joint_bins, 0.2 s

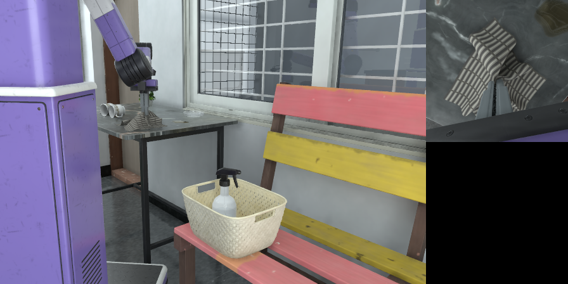R joints -70 -29 68 120 29 -106 13, 614 -116 775, 0 0 -100, 1 -100 0, 2. Torso joints 495. Camera -910 -545 1005, 97 8 -23, 9 -100 1

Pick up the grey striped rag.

100 111 155 112 149 137 130 0 127
